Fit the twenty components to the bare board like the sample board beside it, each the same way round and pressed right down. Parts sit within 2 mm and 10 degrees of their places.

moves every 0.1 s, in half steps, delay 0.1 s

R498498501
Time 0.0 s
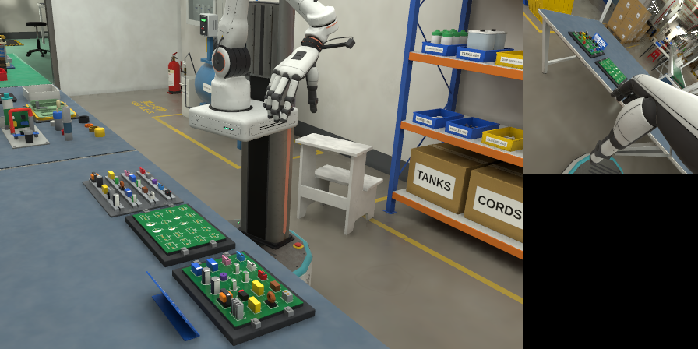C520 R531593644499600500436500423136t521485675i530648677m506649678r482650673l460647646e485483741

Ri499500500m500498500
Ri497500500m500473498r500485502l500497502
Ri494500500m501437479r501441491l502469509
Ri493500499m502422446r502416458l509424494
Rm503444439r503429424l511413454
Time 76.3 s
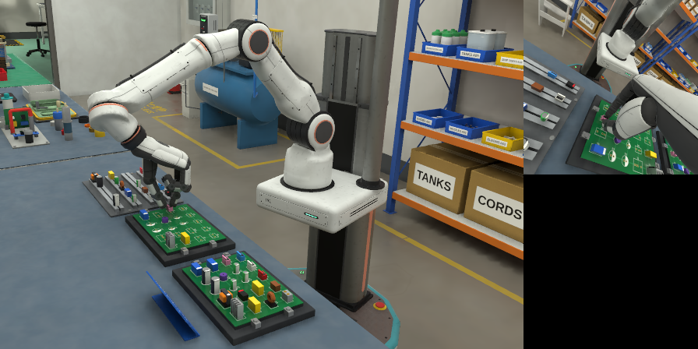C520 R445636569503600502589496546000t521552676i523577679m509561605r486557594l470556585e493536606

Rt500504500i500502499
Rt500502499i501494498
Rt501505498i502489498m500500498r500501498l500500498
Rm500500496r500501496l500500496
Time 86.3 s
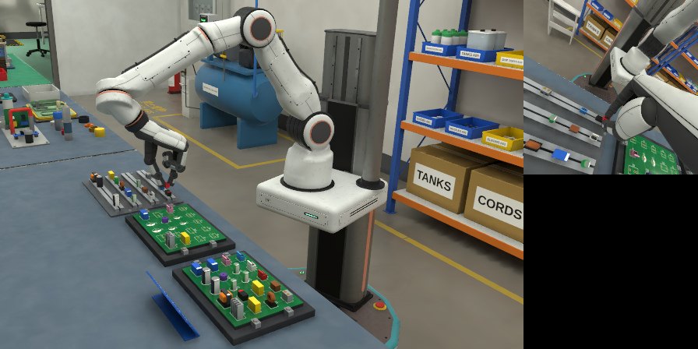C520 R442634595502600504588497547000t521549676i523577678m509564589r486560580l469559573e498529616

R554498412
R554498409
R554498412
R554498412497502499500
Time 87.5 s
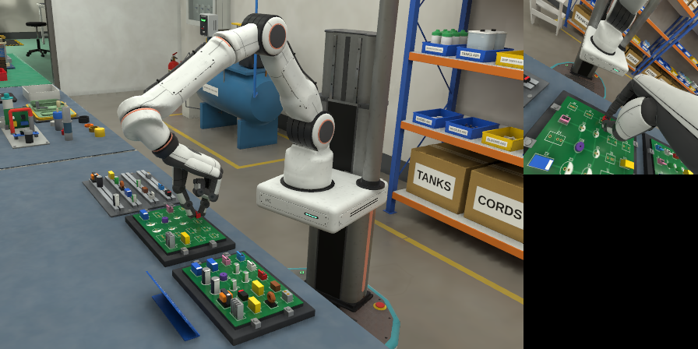C520 R466636556502600503589497546000t521549676i523577678m509564589r486560580l469559573e503532602

hold
hold
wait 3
R500504504499498498500
R500508504496496498500
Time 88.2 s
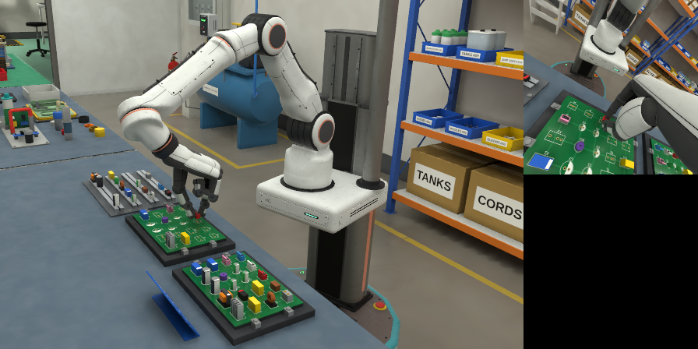C520 R466637555502600503589497546000t521549676i523577678m509564589r486560580l469559573e503532602

R500510504
R501506502
R500504500
R500504500
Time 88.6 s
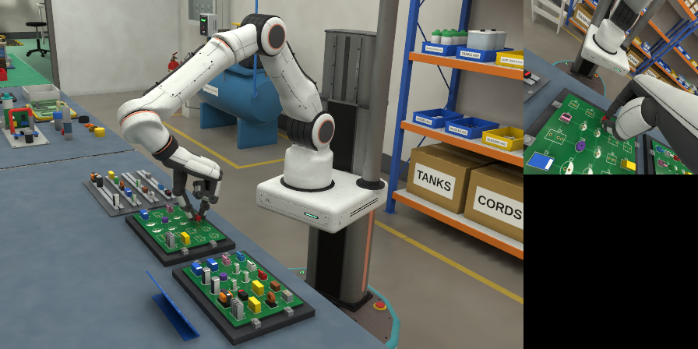C520 R466638556503600502588496547000t521550676i523577678m509564589r486560580l469559573e503532602

hold
hold
hold
R501504502
R501506502
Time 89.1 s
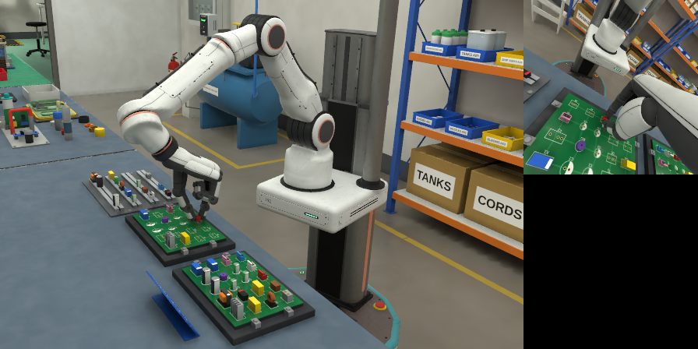C520 R466638556503600502588496547000t521550676i523577678m509564589r486560580l469559573e503532602

R501508502
R500510500500498500500
hold
R499508503
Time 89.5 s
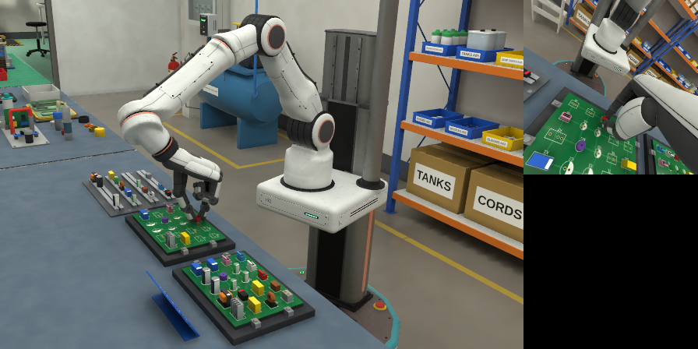C520 R466639556503600502588496548000t521550676i523577678m509564589r486560580l469559573e503533601

hold
hold
R501502502t502513496i502487495r500501500
R500498504t501504499i501496499
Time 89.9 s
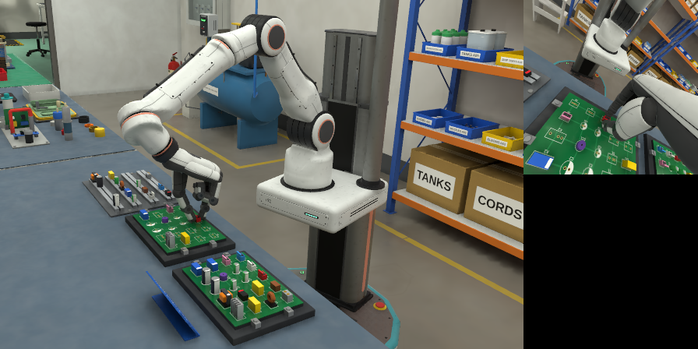C520 R466639556503600502588496548000t521550676i523577678m509564589r486560580l469559573e503533602

Rt500499500i500501500r500499500
R499498503t500499500i500501500r500499500
R496490498t500498500i500501500
R493482495t500498500i499502500
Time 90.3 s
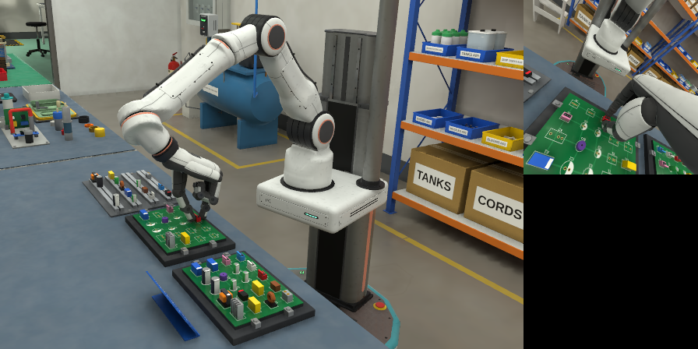C520 R465639556503600502588496548003t521548676i523579679m509564589r486559580l469559573e503533602

R495484496t500496500i499503499
Rt500498500i499503499
Rt501500500i499504500m500499502r500500501l500499501
Rt500503500i499505500m500497505r500500505l500499502
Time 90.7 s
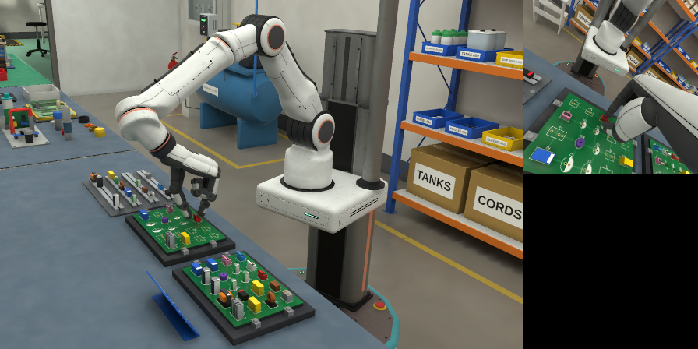C520 R464636555503600502588496548007t521545676i523582678m509564590r486559580l469559573e502533601

Ri500498500m500498516r500498514l501497512
Rt500505500i501495500
Ri501495500
Rt500504500i501495500
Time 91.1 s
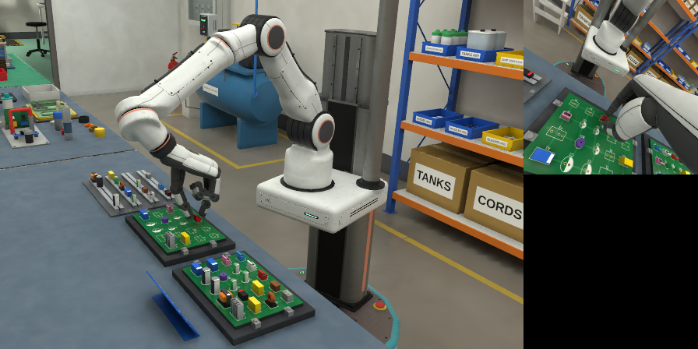C520 R465636555503600502588496548001t521549676i523580678m509561605r486557593l470556584e503533601

Rt500504500i500495500
Ri500495500
Rt500504500i500495499
Rt500504500
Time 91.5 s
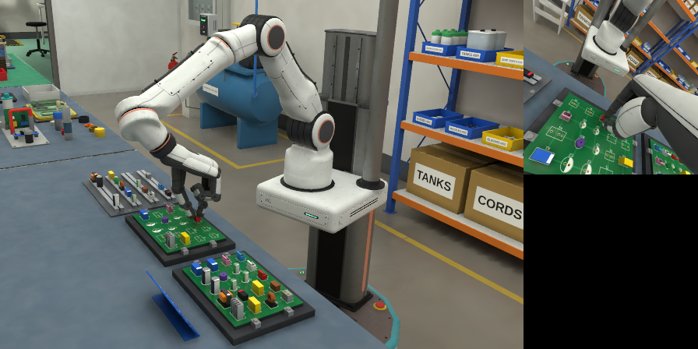C520 R465636555503600502588496548000t521553676i523577679m509562606r486557594l470556585e503533601

Rt500503499i501495498m500500499r500500499
Rt500505498i501493498m500500497r500500497l500500498
Ri501493498m500500496r500500496l501500496
Rm500500496r500500496
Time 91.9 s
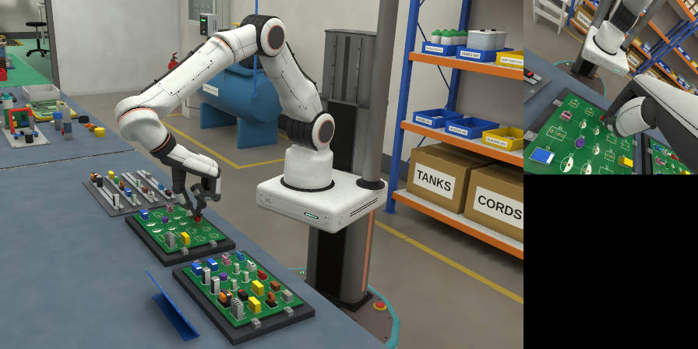C520 R465636555503600502588496548000t521555676i524574678m509562604r486557592l470556584e502533601

Rm500500496r499501497l501501497
Rl500501498
Rr500501498
Rt501505499m500500499
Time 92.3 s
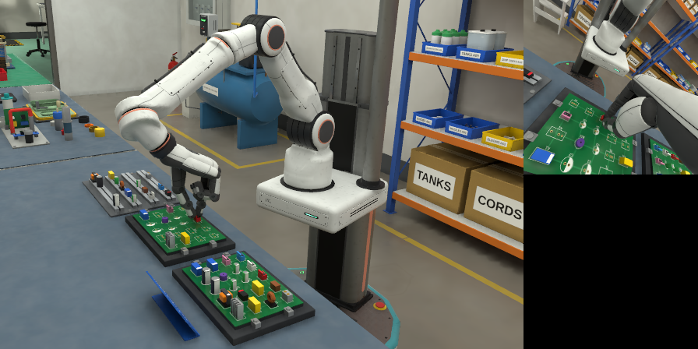C520 R465636555503600502588496548000t521555676i524573678m509562599r486558588l470557579e502533601

hold
R498504501
R498508501
R500514500
R500518500
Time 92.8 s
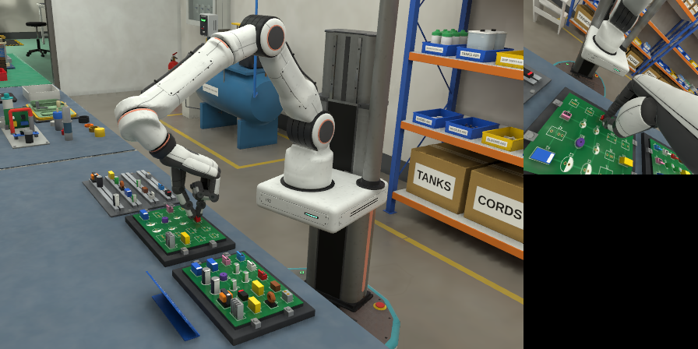C520 R465637555503600502588496548000t522555676i524573678m509562599r486558588l470557579e502533601

R499518498
R498520497
hold
Rt500506498i501492497m500500499r499500499l500500499
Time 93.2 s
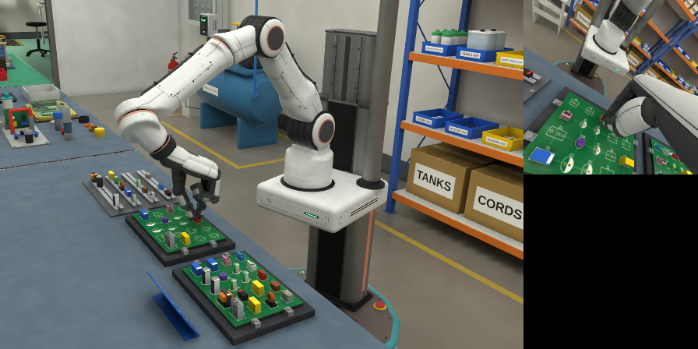C520 R465637555503600502588496548000t522556676i524574678m509562599r486558588l470557579e502533601

hold
Rt501508498i502490497m500500497r500501498l500501498
R497518499t500506498i501492497m500500498
R498508501t500502499i500497499m500501500r500501500l501500500
R499498503t500499500i500501500m500500502r500499501l500499501
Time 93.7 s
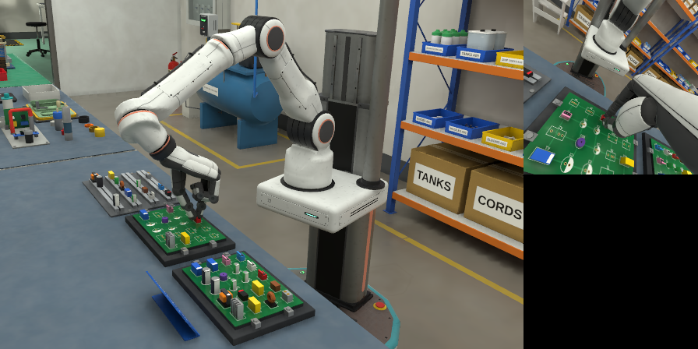C520 R465637555504600502588496548000t522556676i523574678m509562596r486559586l469558577e502533601

R499496503t500498500i500501500
R499496503t500498500i500502500
R499492503t500497500i499502500
R498488505t500494500i499507499m500500501r500500501l501500501
